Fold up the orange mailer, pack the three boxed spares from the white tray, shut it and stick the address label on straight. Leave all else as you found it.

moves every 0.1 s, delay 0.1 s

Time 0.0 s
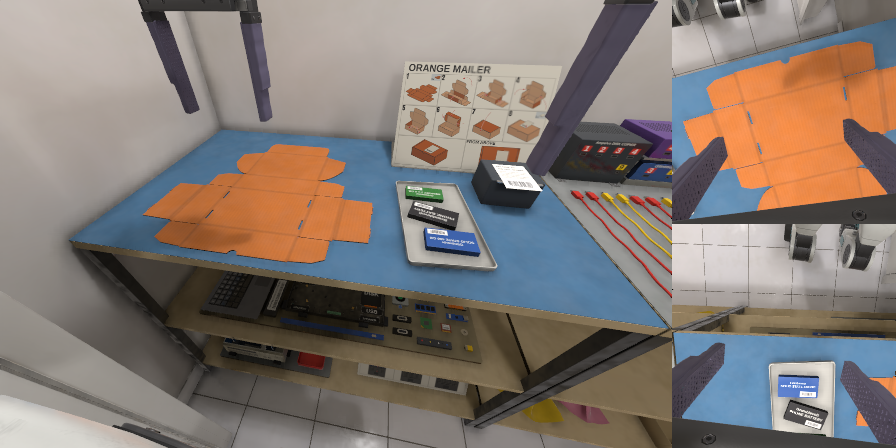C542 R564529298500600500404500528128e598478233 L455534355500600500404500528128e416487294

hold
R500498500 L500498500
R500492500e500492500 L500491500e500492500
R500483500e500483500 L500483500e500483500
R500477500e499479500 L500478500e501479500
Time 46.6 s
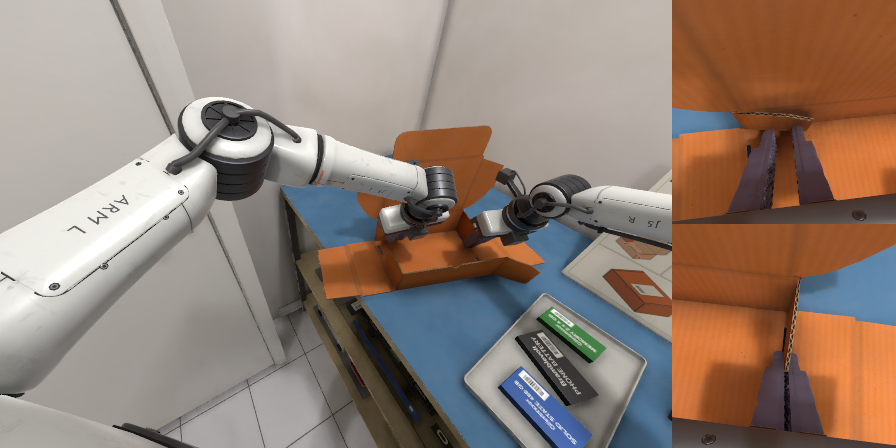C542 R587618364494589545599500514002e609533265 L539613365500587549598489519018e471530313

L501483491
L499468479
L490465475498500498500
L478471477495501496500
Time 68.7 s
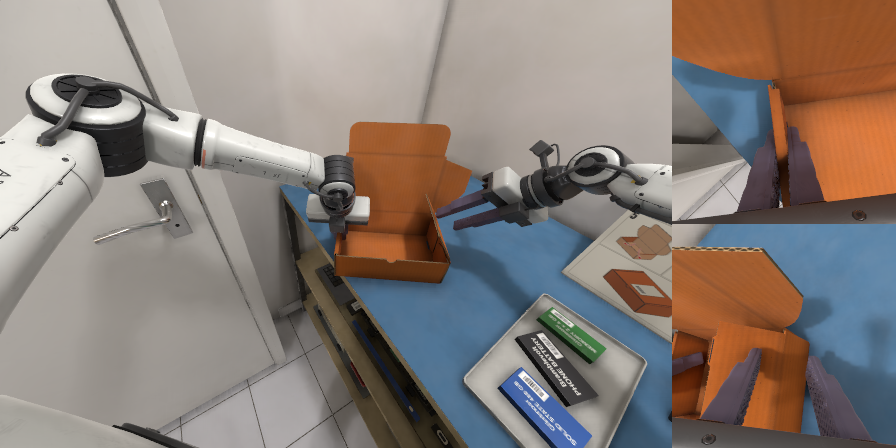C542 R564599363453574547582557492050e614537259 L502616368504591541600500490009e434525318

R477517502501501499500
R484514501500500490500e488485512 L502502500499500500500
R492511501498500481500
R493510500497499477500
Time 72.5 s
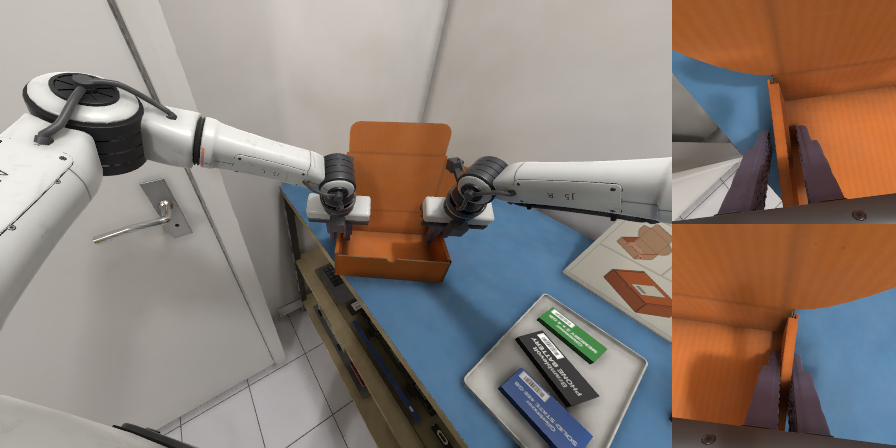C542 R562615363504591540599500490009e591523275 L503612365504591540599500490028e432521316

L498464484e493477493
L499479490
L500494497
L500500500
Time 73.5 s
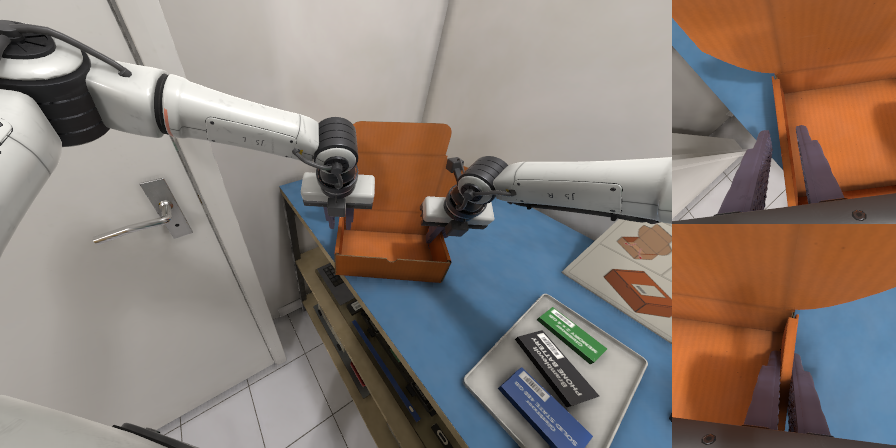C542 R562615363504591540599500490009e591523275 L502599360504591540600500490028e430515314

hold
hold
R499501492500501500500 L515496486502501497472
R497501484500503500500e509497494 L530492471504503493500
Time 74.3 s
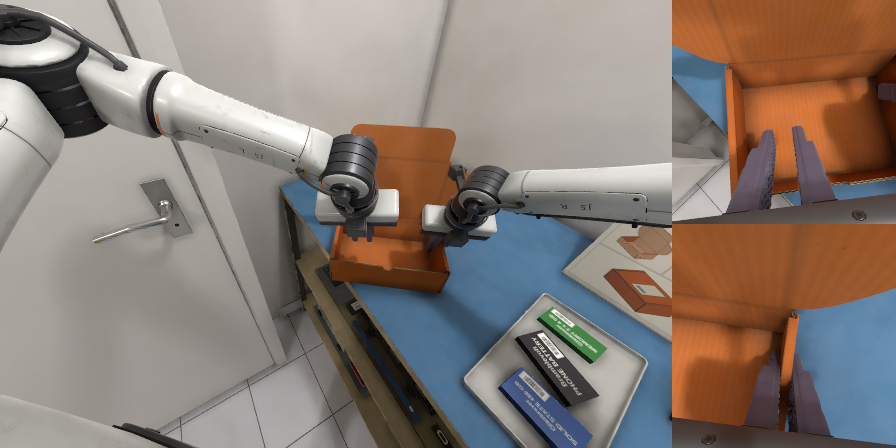C542 R560615354507591541599500483009e595519272 L517596342519587546598487484000e435512314

R498500489e505502497 L536500467504501490500e523504503
L538501474504499489500e529507502
L541501481503499488500e530509501
L543497487503499488500
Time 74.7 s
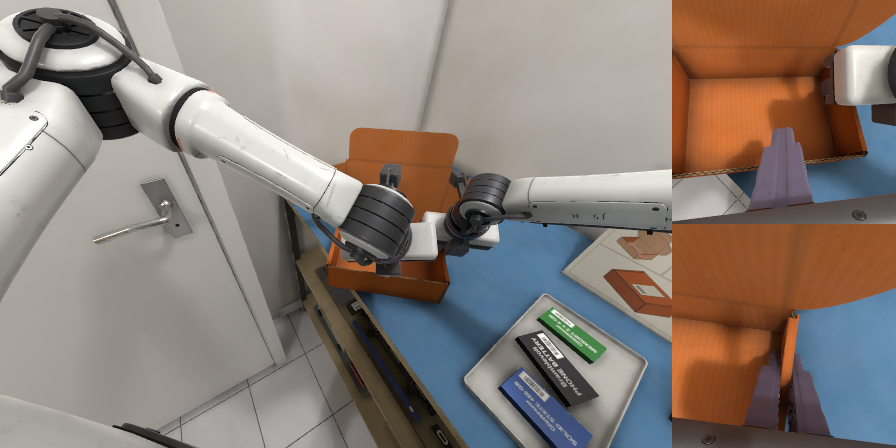C542 R560615350508592540598500481009e597520271 L536596327535578552594470482000e447514315

L544494495503498487500
L541492502503498488500
L525494503502499493500e513505499
hold
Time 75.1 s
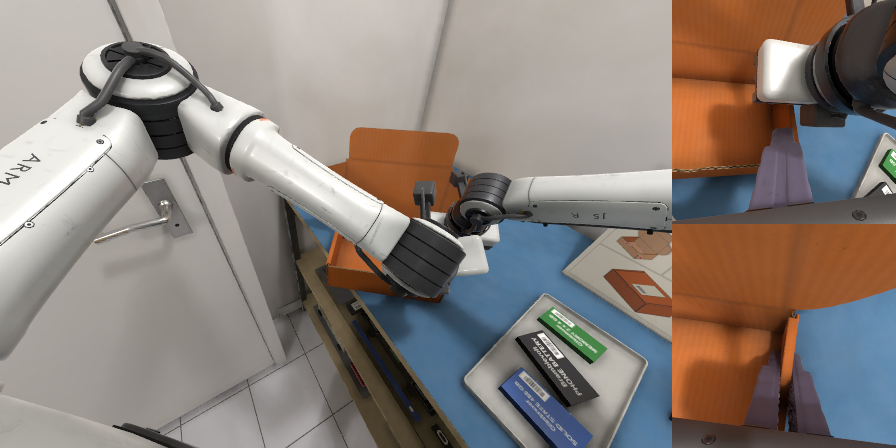C542 R560615350508592540598500482009e597520271 L552593326544570556589457483000e457519314

hold
hold
L501509501
L503518501500499499500
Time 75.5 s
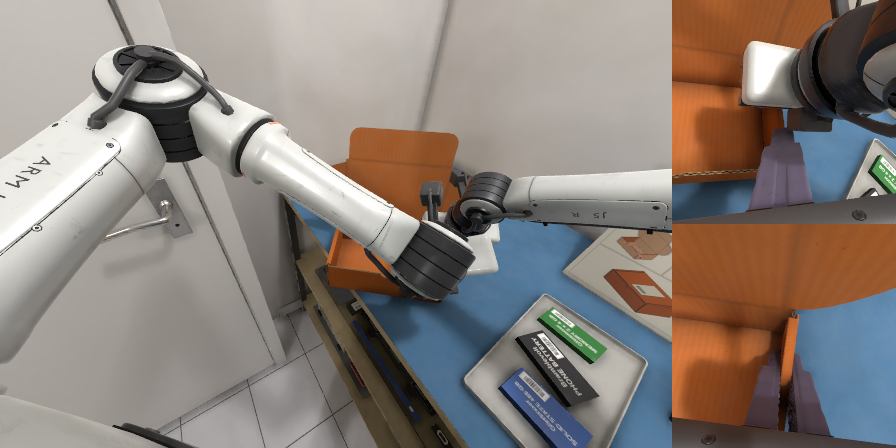C542 R560615350507592539598500481009e597520271 L553594327545569556588456483000e457520315

L502520500500499500500
L501516499
L500514499e504506500
L499517499
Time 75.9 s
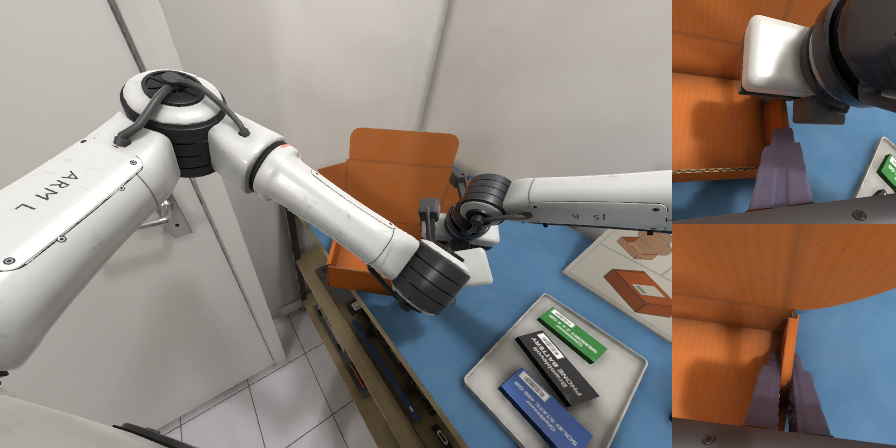C542 R560615350507591540598500481009e597520271 L554599327545568557588456483000e460524315

L499521499
L499524499
L499524499497500503500
hold
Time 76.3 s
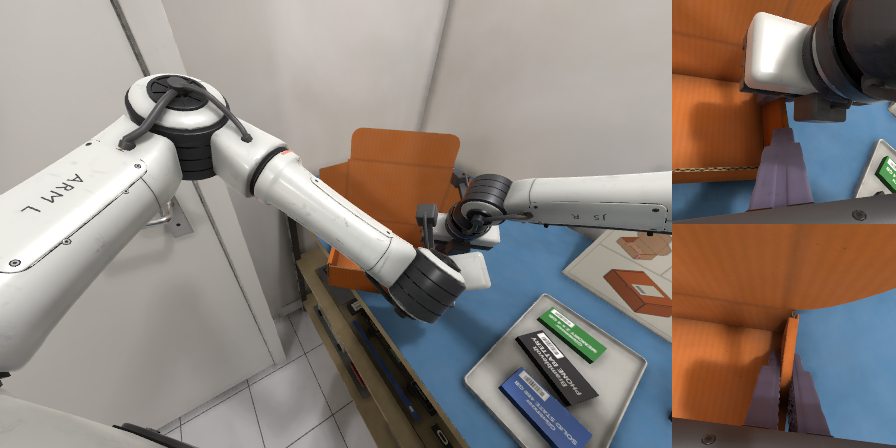C542 R561615351507591540598500481009e598520272 L554600327547565559587454482000e460525316

hold
R499502500500500500509
R499504500
R499506500
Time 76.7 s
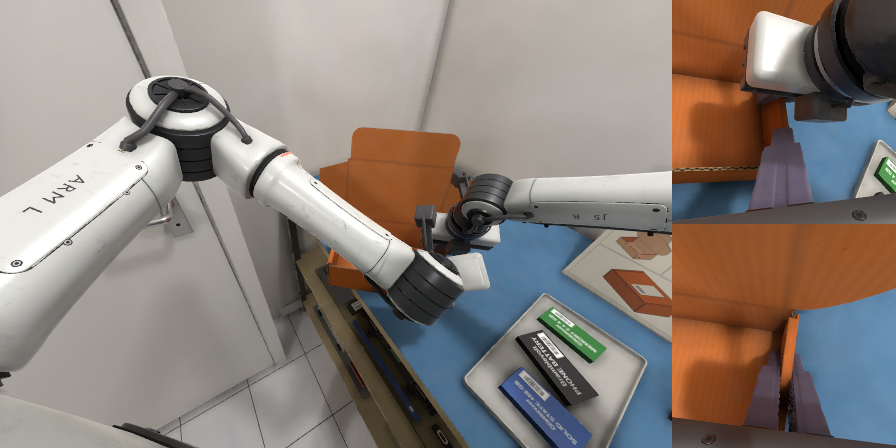C542 R561615351507591540598501481009e598521272 L554600327547565559587453482000e460525316

R499508500
R499506500500500500509 L500522499
R499506500
hold
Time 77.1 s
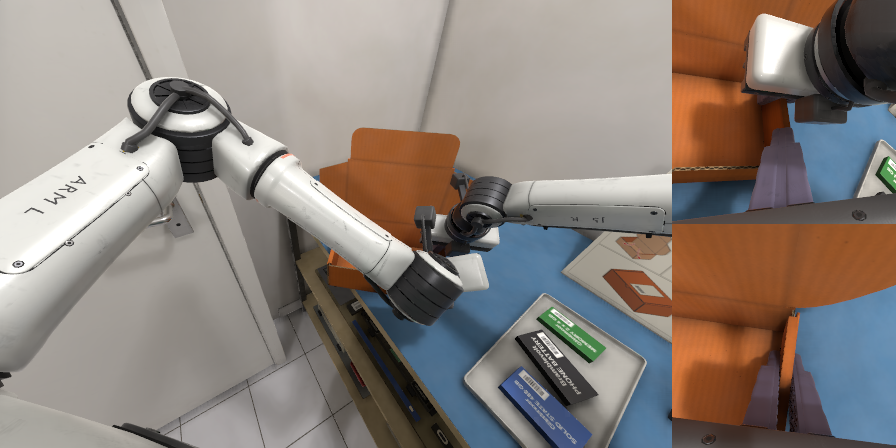C542 R561616351507591540598501481010e598521272 L554600327547565559587454482000e460526316

hold
R499503501499500500490 L499505499
R501501500 L499490497e498485498
R508500494500501500500 L505481484498502502500e505482495
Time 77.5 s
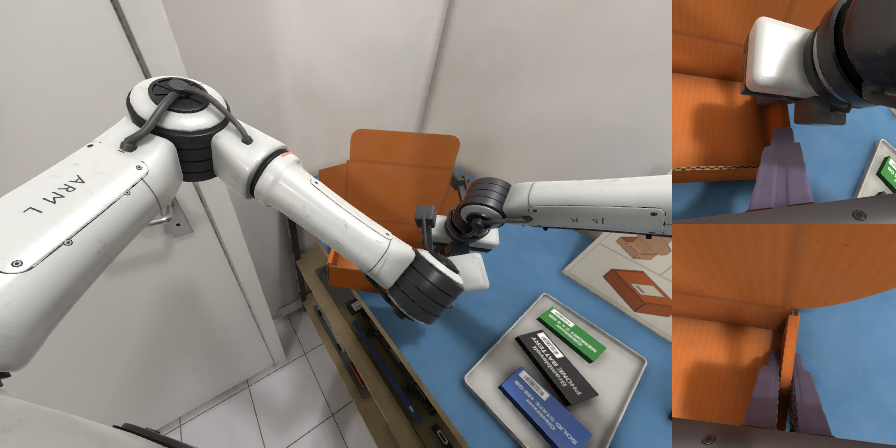C542 R560616350507592540598501482010e597520271 L553599326545569557588456484000e459523315

R517499486500503499500e516500489 L510481468499503500500e513486493
R524499481500503500500e524504484 L512484459499504500500e515490493
R527500480500503500500e525502481 L511485459498505500500e514491493
R524500482500503500500e520499482 L513491468499505499500e514495494
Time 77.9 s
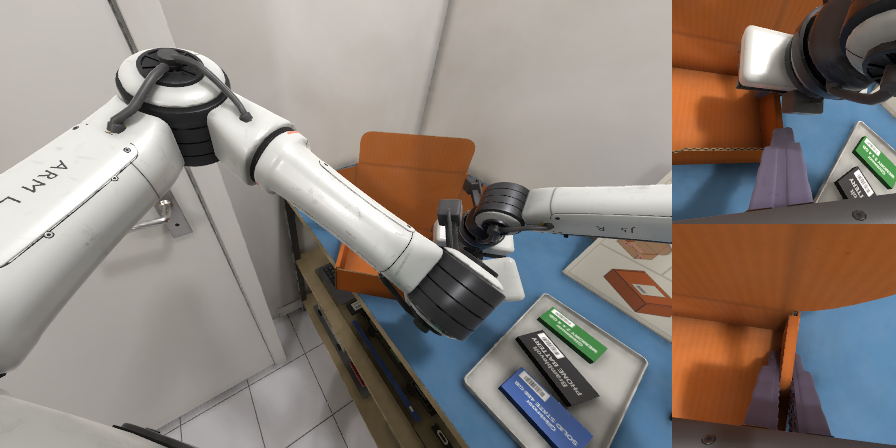C542 R568616344509591540598500478009e606521264 L558592312548569554587455480000e465518312

R520500484500503500500e515498485 L514497481500504499500
R511501491 L509501491
R504501498499501500500 L503501497
R500500500
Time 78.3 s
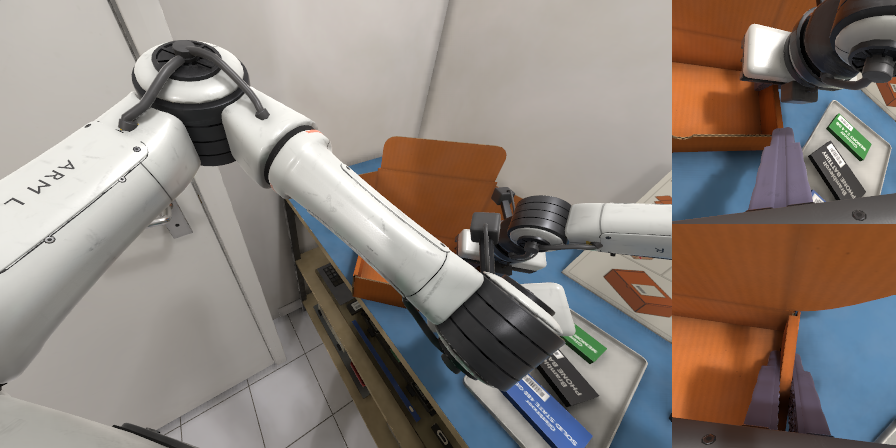C542 R575616338510591539597500475009e610521260 L562590305551569551586455476000e469518310

L500500501
R500500500500500500540 L500500501500500500540
R500501500500500500540 L500501500500500500540
R500501500500500500540 L500501500500500500540
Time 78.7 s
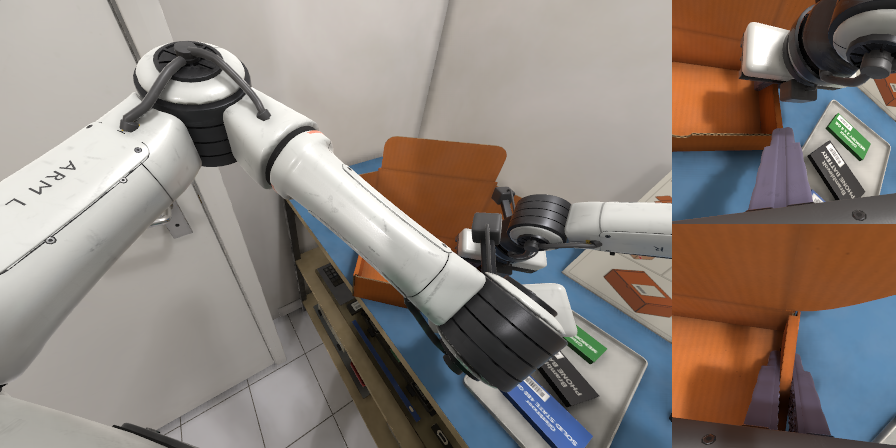C542 R575616338511591539597500474012e610521260 L562590305551569551586454476000e469518310

R500500500500500500540 L500500500500500500540
R500500500500500500538 L500500500500500500540
L500500500500500500525
hold
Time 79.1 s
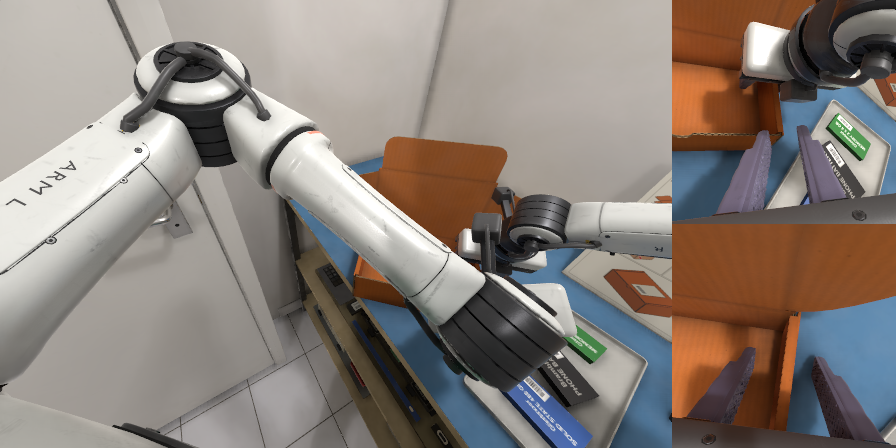C542 R575616338511591539597500474072e610521260 L562590305551569551586454476044e469518310

hold
R499497499 L497500502499501501500
R498481491 L482496512498507503500
R497463483500499501500 L466492522497514504500e439489514
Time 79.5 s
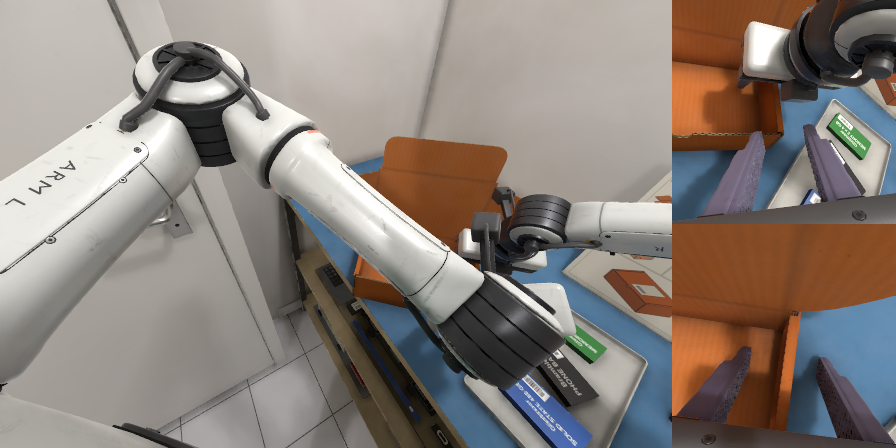C542 R575615338511591539597500474072e611519258 L561590305551571549586455475044e463517312

R499459477500497502500 L459491525496517505500e428487510
R505465473500495503500 L459491525496518505500e429488502
R516480467500490506500 L459491525496518506500
R522494462500486509500 L459491526497518506500
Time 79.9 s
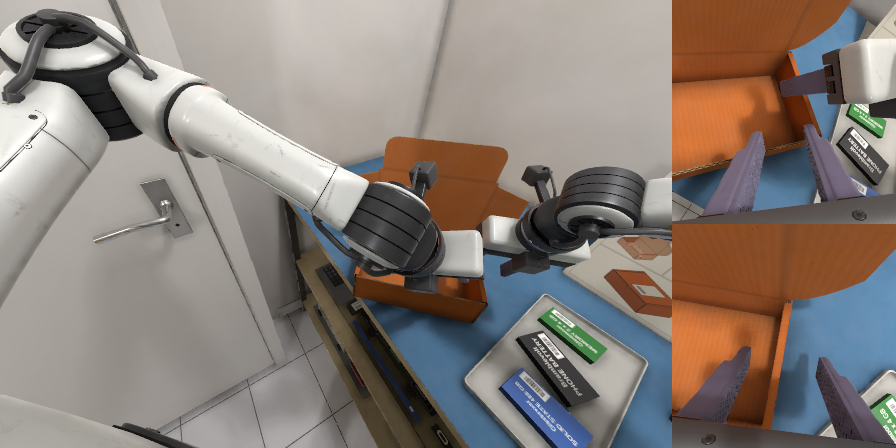C542 R576598327505591540598504481072e622514241 L543586317556577531580460455044e432512314

R524503460500485509500e532530437 L459490527498517506500
R524507459499486506500e523532441 L458490527498517507500
R523508457498486502500 L458491526498518508500
R521507456497485497500 L458492525498519508500
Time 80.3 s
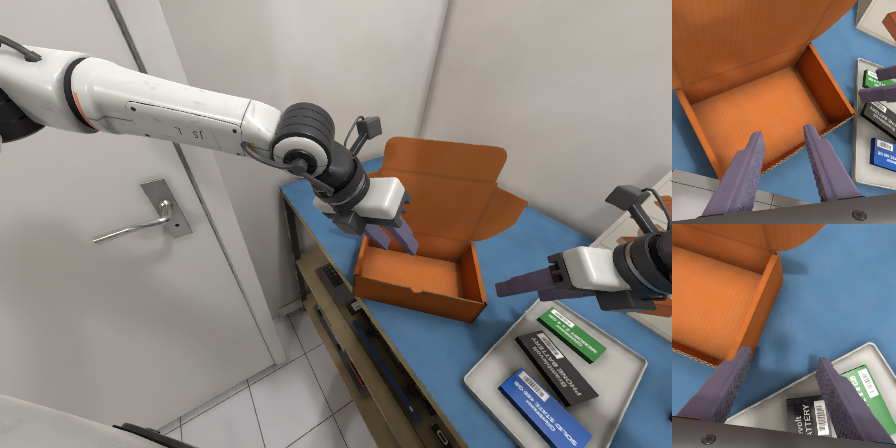C542 R587600309486591539599514503072e632527214 L524581329554583514570465437044e412515310

R518504454495484490500 L457492525498519508500
R515500456494485486500 L457491526499518507500
R509499474496492490500 L457491526500518507500
R503500492498498496500 L460492524500517507500
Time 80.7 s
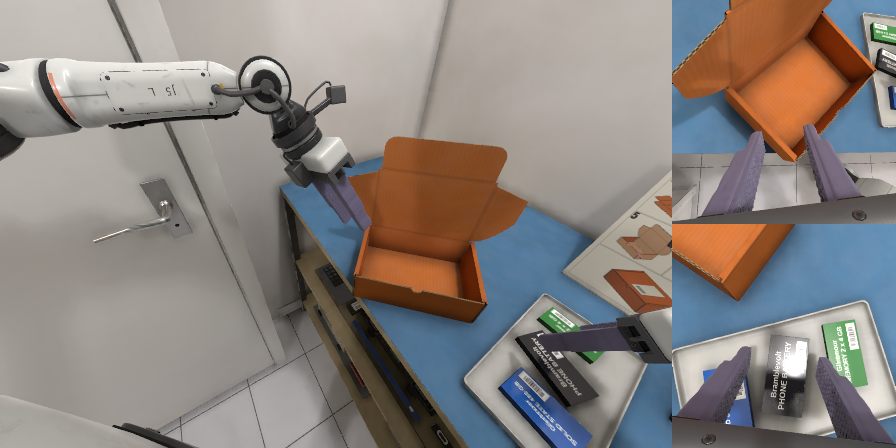C542 R594601289491595531597501524072e633532201 L502576342546589496551470419044e406520309

L476495515500511505500
L493499505
R501500500
hold
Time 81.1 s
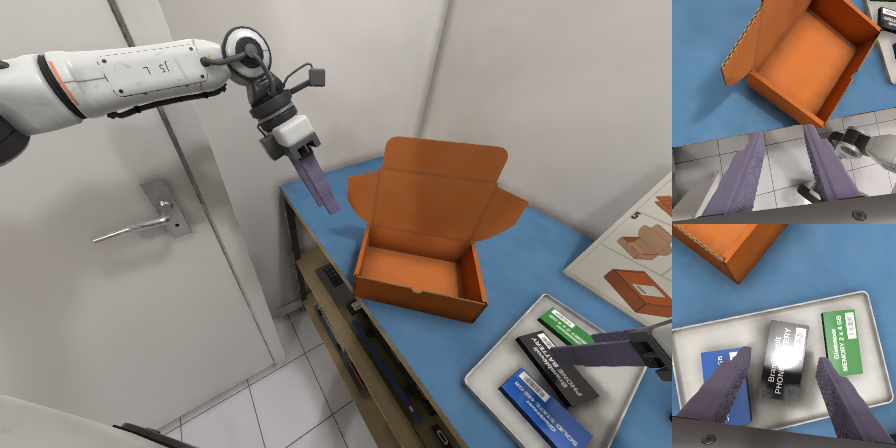C542 R594601289492595530597500524072e633532202 L496575346541591491544472415044e407520309

R500502500498500499500
R501514499490500497500
R502526497482501496500
R502532498481502495500
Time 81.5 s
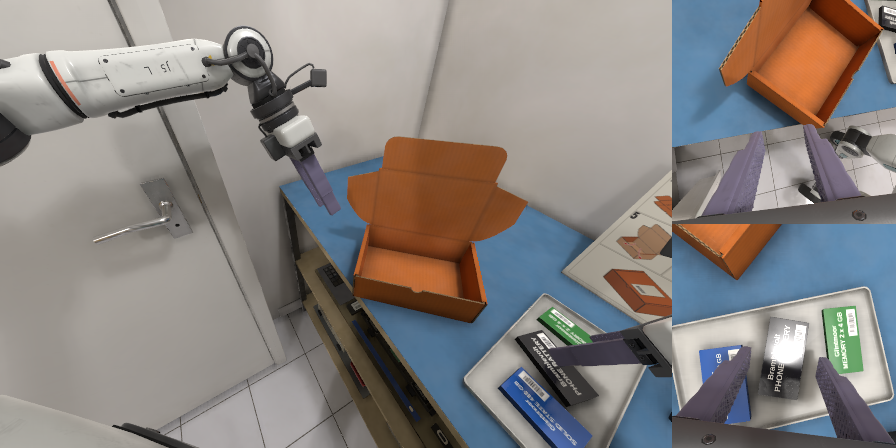C542 R595605289495598520597500524072e633528213 L496575346541591492544472415044e407520309

R502533498484502496500
R501526498491501498500
R500518499497500499500
R500509500
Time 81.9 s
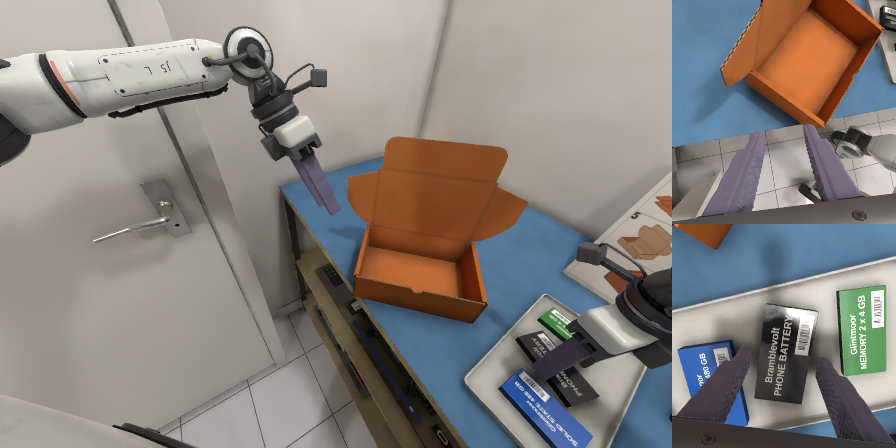C542 R595618288500600500598500522072e630527226 L496575346541591492544472415044e407520309

hold
R500500500
hold
R500500500500500500497
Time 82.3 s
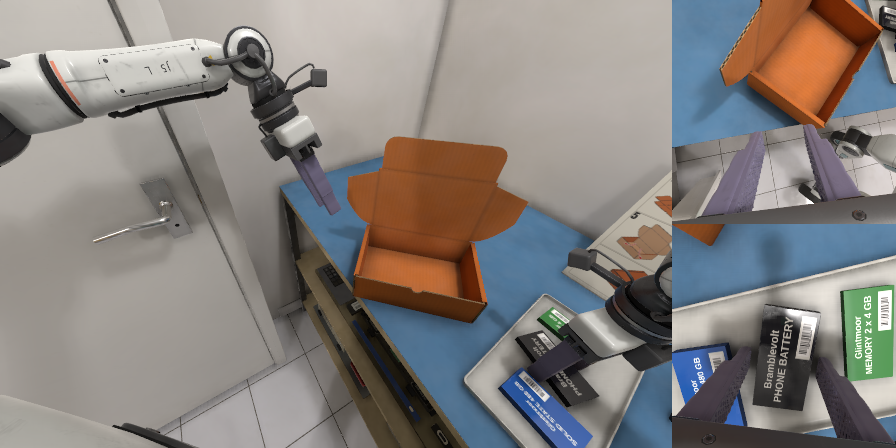C542 R595619288500600500598500522072e630527226 L496575346541591491544472415044e407520309

hold
hold
hold
hold
R500500500500500500497
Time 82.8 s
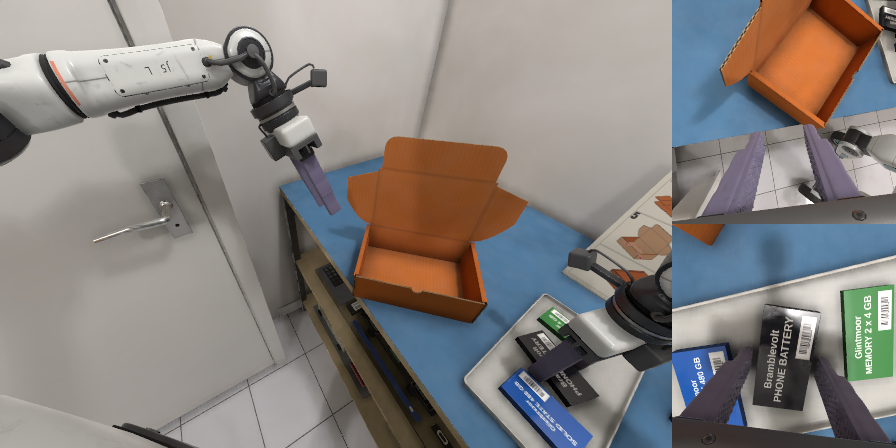C542 R595619288500600500598500522069e630527226 L496575346541591491544472415044e407520309

hold
R500500500500500500497
hold
R500500500500500500497
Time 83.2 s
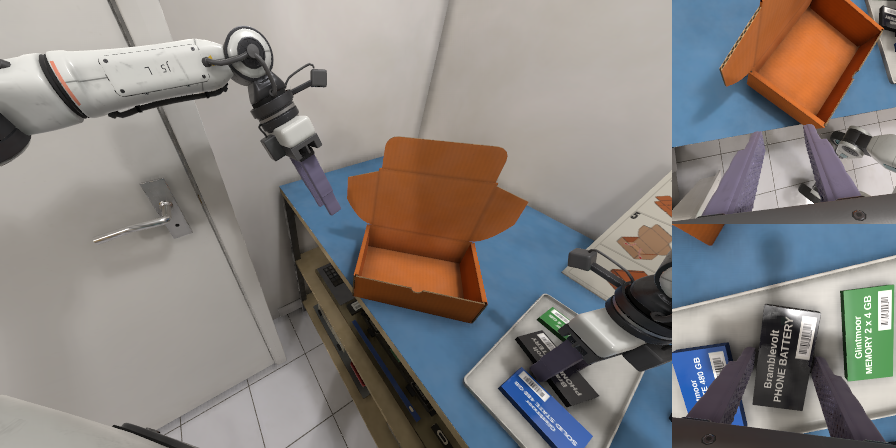C542 R595619288500600500598500522060e630527226 L496575346541591491544472415044e407520309

hold
R500500500500500500497
hold
R500500500500500500497
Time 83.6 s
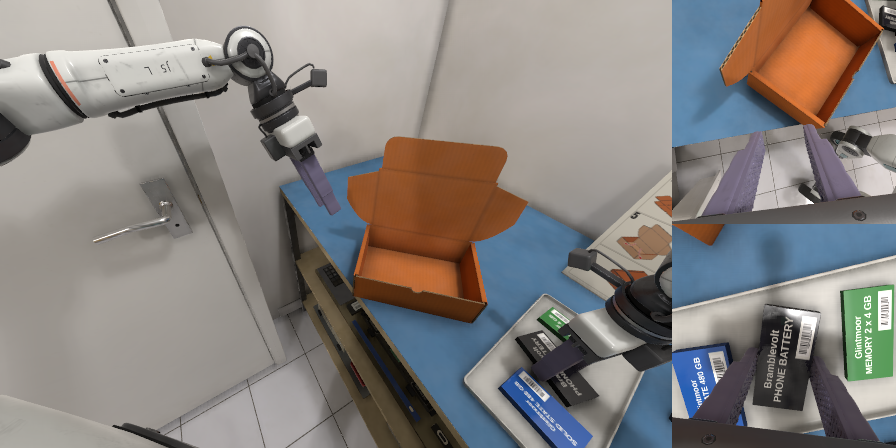C542 R595619288500600500598500522056e630527226 L496575346541591491544472415044e407520309

hold
R500500500500500500497
R500498500
R500485501500499500500
R497470502501496500500
R490465506501486500500
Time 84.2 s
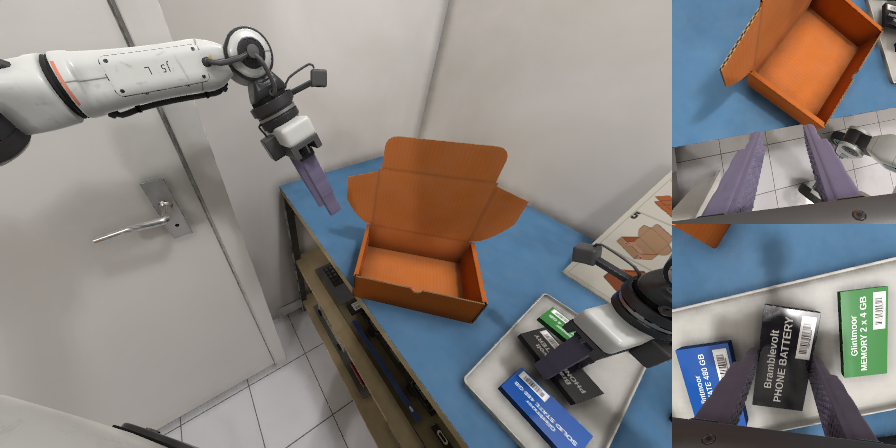C542 R595612288500600501597500525056e630525225 L496575346541591491544472415044e407520309

R484468510501476500500
R480474514501471501500
R478480515500470501500
R477484516500469500500
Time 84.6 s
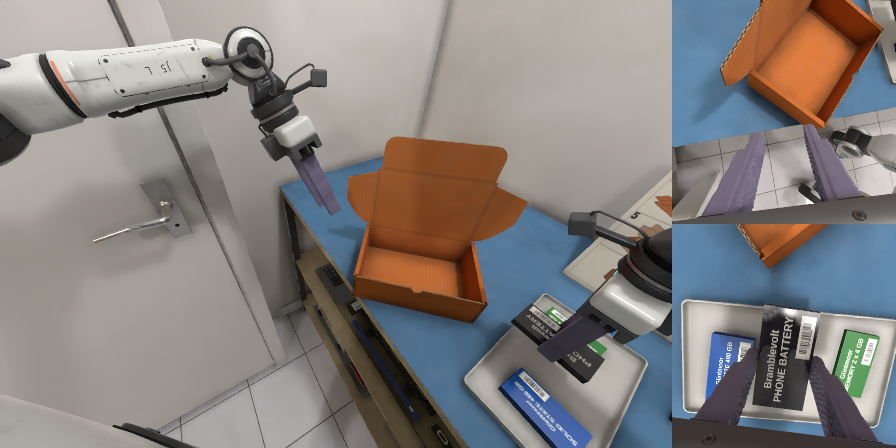C542 R586600294499600502579500562056e628521231 L496575346541591491544472415044e407520309

R477486517501469500500e489491523
R477488517501469501500e488490522
R476489519500469501500
R475491519500469501500
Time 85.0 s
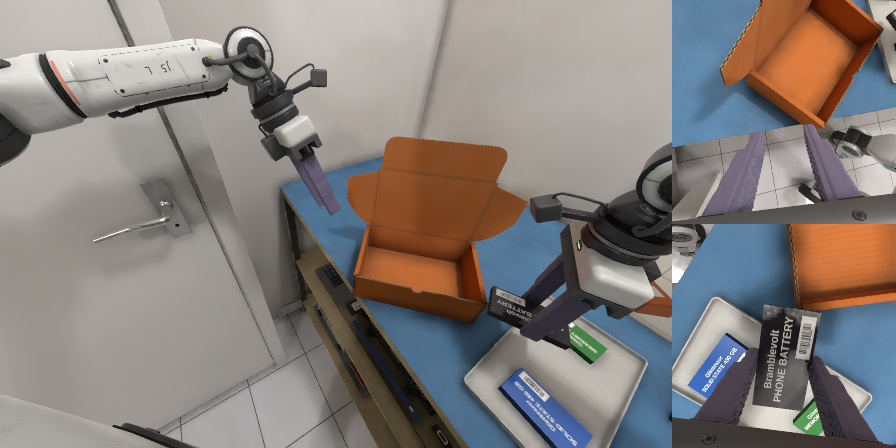C542 R576595302498600501540500591056e622517242 L496575346541591492544472415044e407520309

R475494520500469500500
R475495521500469500500
R475496521500469500500
R474497522501469500500
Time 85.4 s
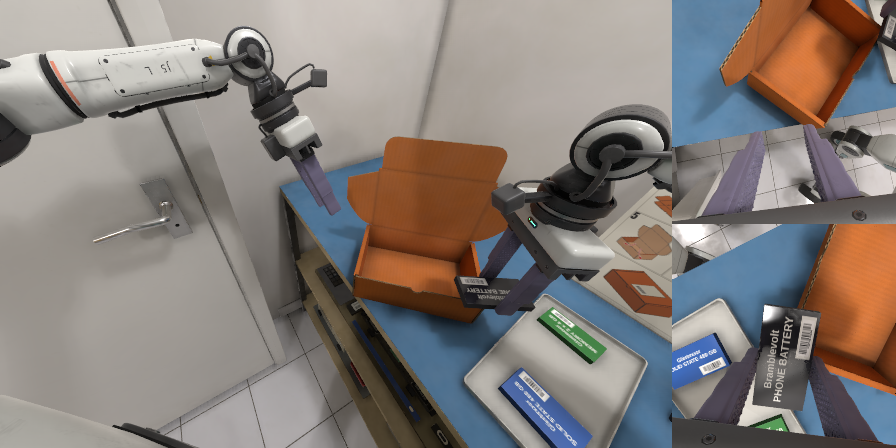C542 R565592311498600499493501600056e614517254 L496575346541591492544472415044e407520309

R474498522501469500500e477499525
R474499522500469500500
R474500524501469500500
R473501524501469500500
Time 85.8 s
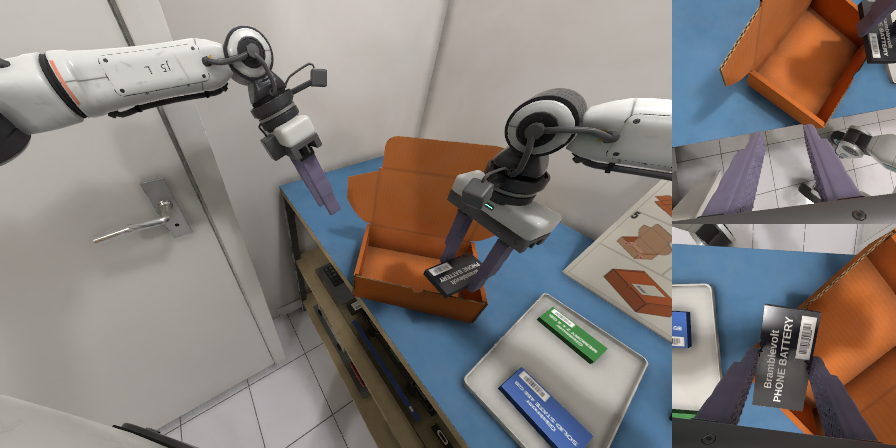C542 R553592321498600499447500585056e603518266 L496575346541591492544472415044e407520309

R473501524501469499500
R473501524501469499500
R473502524501469500500
R473502524502469500500
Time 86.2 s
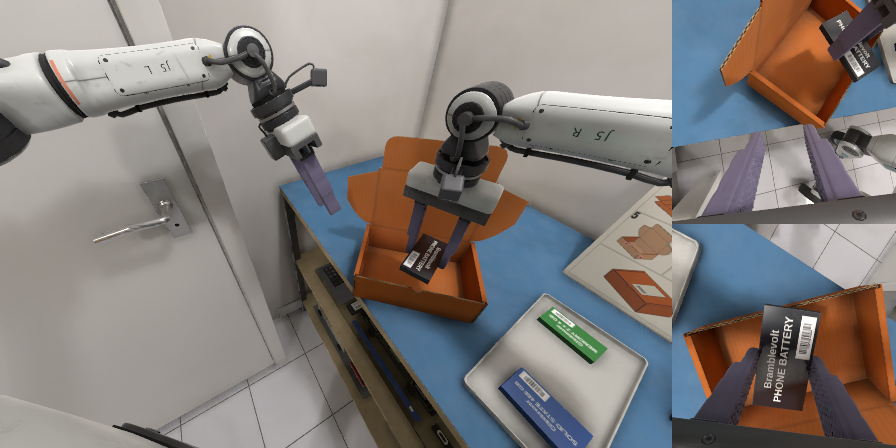C542 R540592332499600498414500551056e589521276 L496575346541591492544472415044e407520309

R475502522502471500500
R484501514501482500500
hold
L500500500
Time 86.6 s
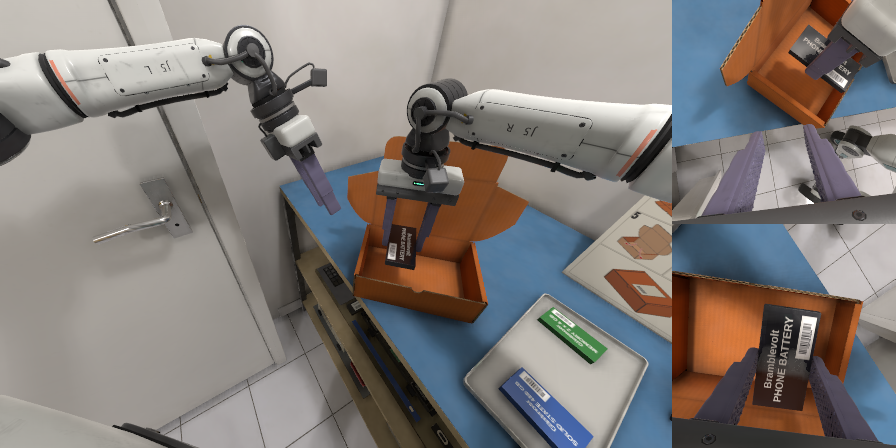C542 R533593338500600499403500525056e580523280 L496575346541591491544472415044e407520309

hold
hold
hold
R500519502
R500539504e498515503
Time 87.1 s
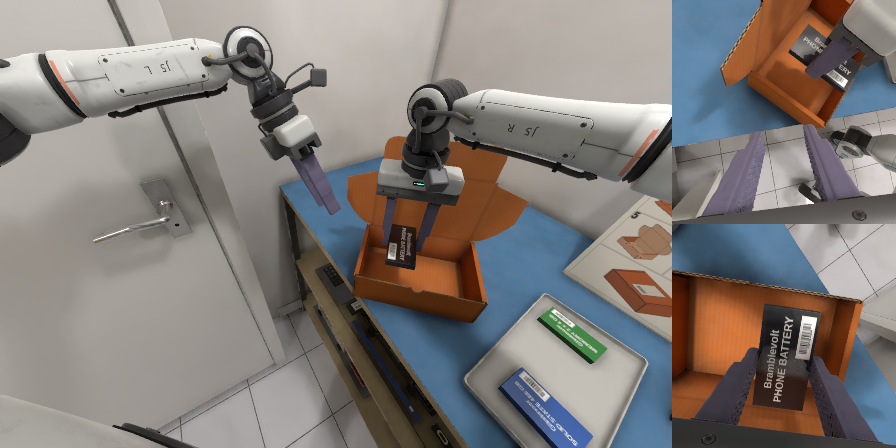C542 R533596339500600500403500525056e581525280 L496575346541591492544472415044e407520309

R501546503e498521504
R501543501e498522504
R500538500
R499528500
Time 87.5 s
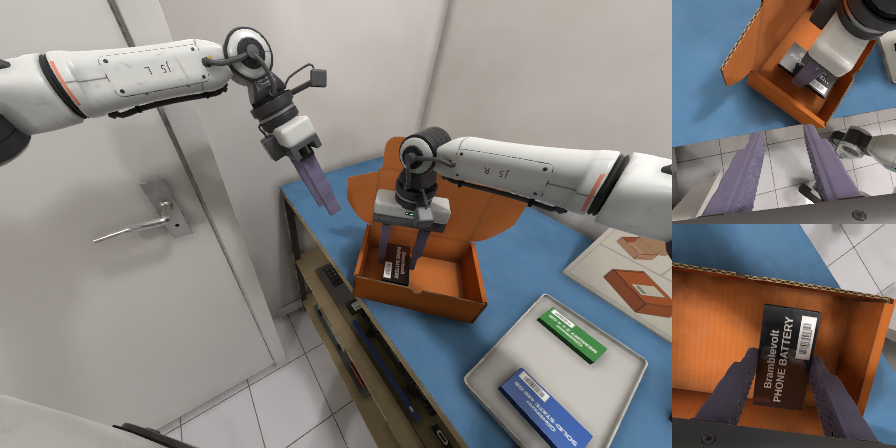C542 R534614339500600499403500526056e579534281 L496575346541591491544472415044e407520309

R499515499
R500504500
hold
hold
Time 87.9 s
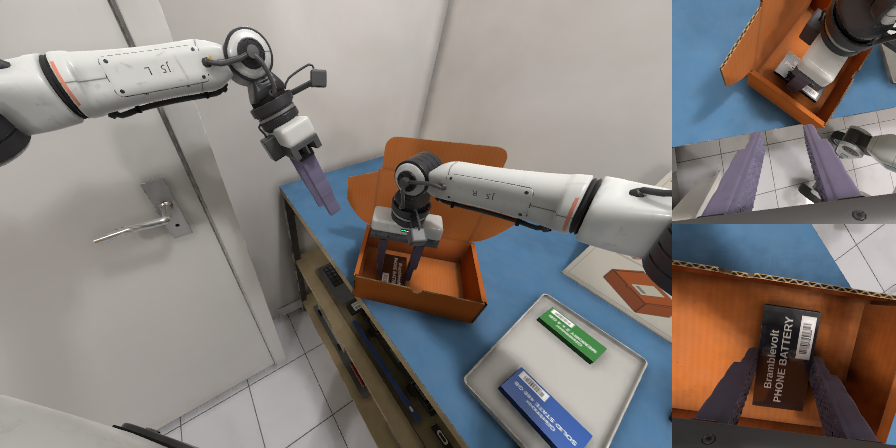C542 R533619339500600500403500525056e579536282 L496575346541591492544472415044e407520309

R500501500500501500520
hold
R500501500500500500500
hold
hold
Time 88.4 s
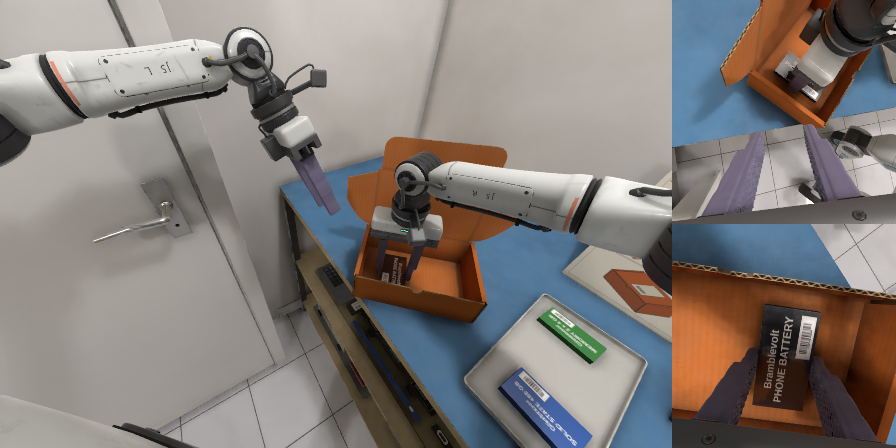C542 R533620339500600500403500526076e579536282 L496575346541591491544472415044e407520309

hold
R500488500
R500467500
R502452498
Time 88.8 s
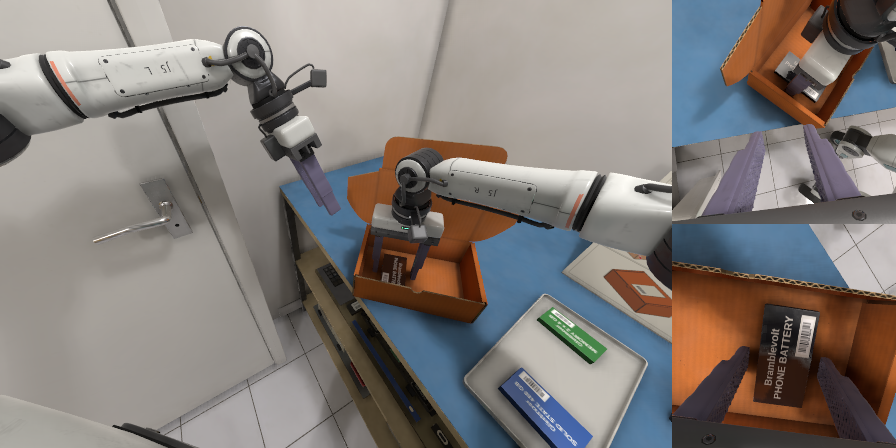C542 R533613339500600500403500526076e580533281 L496575346541591491544472415044e407520309

R504450495500498500500
R510461486500495499500
R520479472499491499500
R527493462499488499500
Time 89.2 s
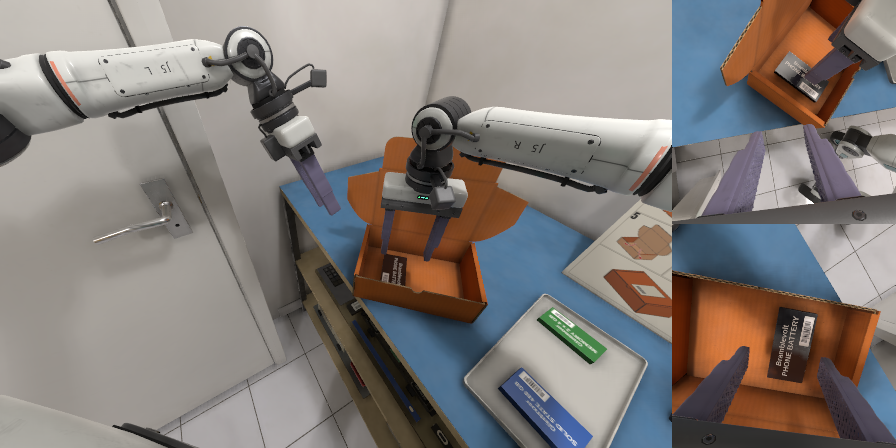C542 R540596330501600500401501516076e588523277 L496575346541591491544472415044e407520309

R529500458499487499500
R529503458499487499500e539494472
R529504458499486499500
R529504457499486499500
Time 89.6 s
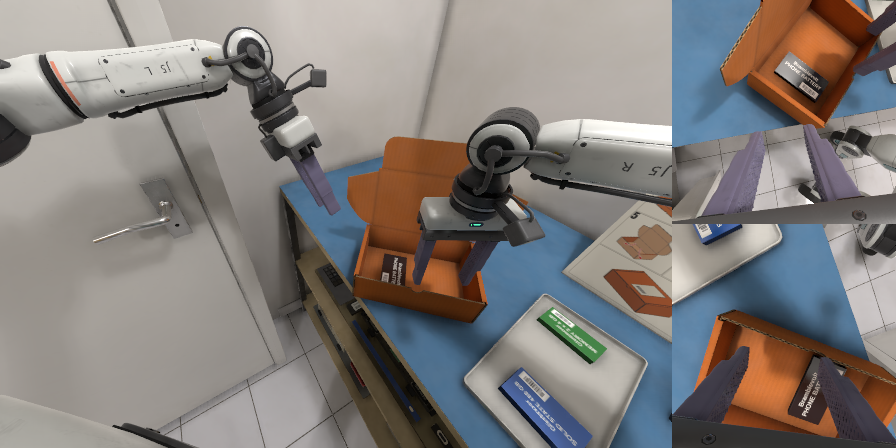C542 R553597311502600501400502495076e606521264 L496575346541591491544472415044e407520309

R529504457499487500500
R529504458499487500500
R529505458499486500500
R529506458499486500500
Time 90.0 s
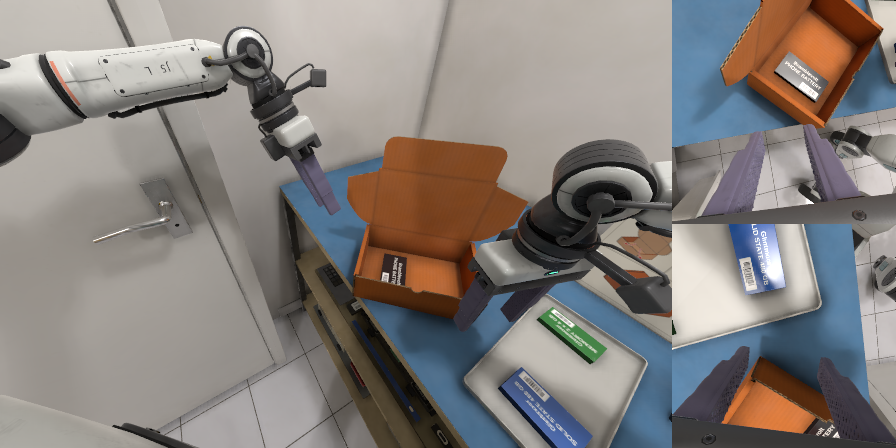C542 R564598295502600501403502477076e621523247 L496575346541591491544472415044e407520309

R529505458499487501500
R528505458498487501500e521507450
R528506459498486501500
R522504469499489500500
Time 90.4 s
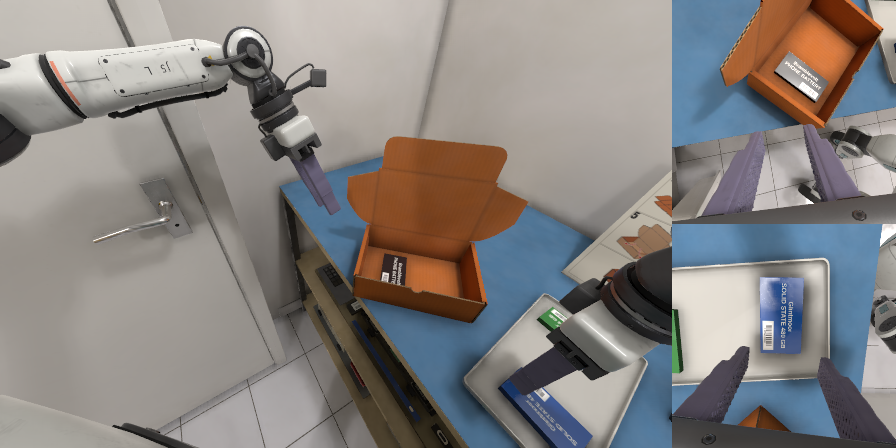C542 R578601274500600501411500455076e631528224 L496575346541591491544472415044e407520309

R510502485
hold
hold
R500500500499500500500
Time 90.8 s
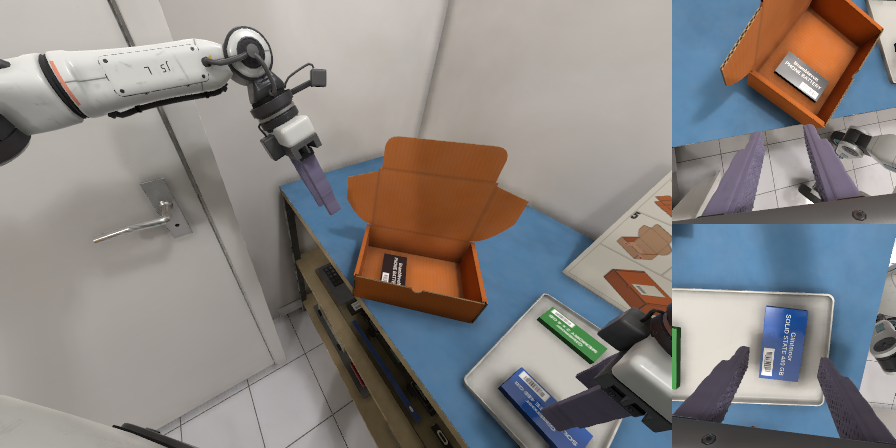C542 R579601272500600501412500453076e632529219 L496575346541591491544472415044e407520309

hold
hold
R500522501500499500500
R500543501500498500500
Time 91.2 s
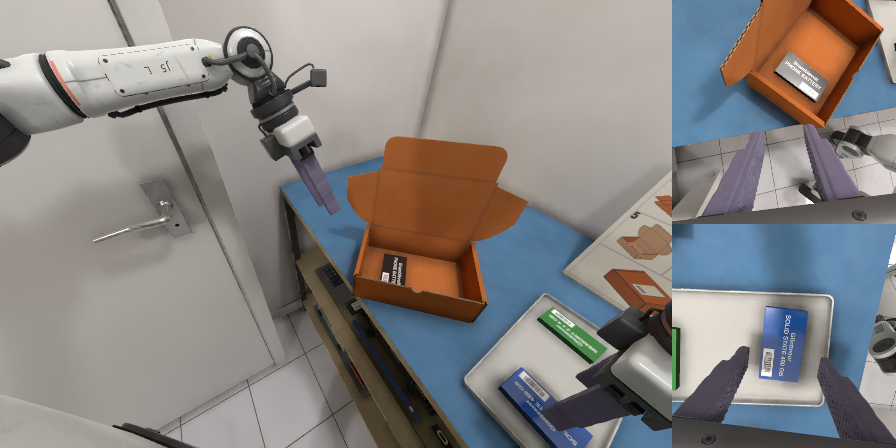C542 R580605272500600500412500452076e632530220 L496575346541591492544472415044e407520309

R500543500500498500500
R500531500
R500516500
hold
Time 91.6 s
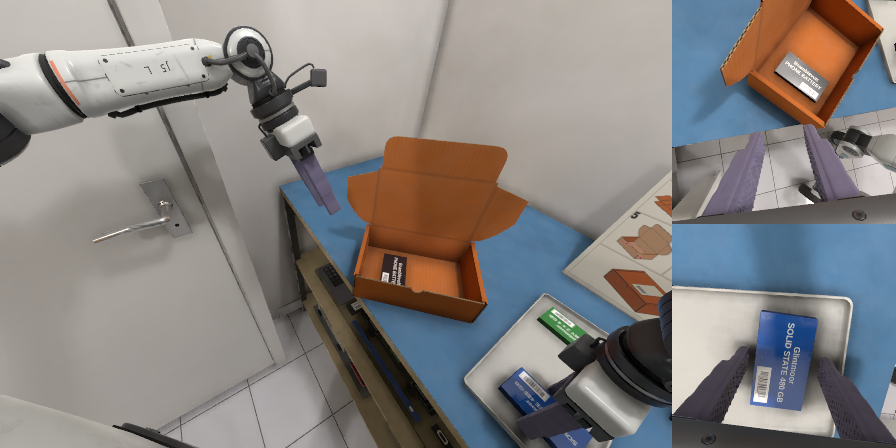C542 R580619272500600500413500451076e632535222 L496575346541591491544472415044e407520309

hold
hold
hold
R500500500500500500497
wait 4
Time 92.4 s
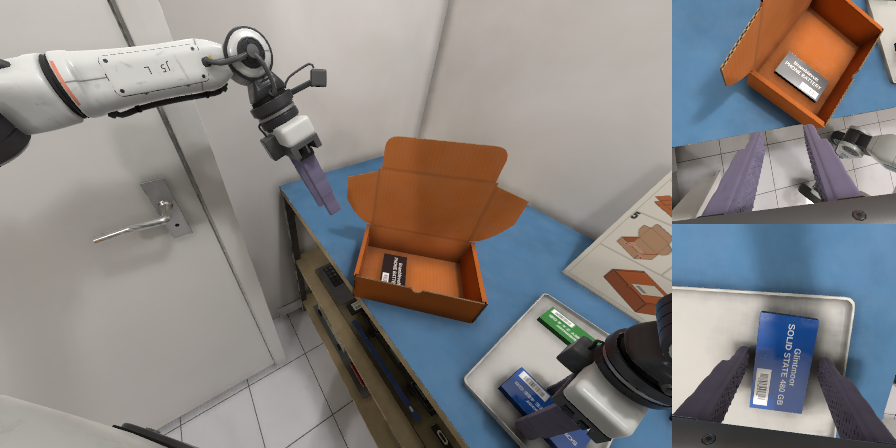C542 R580619272500600500413500451073e632535222 L496575346541591491544472415044e407520309

R500500500500500500497
hold
R500500500500500500497
hold
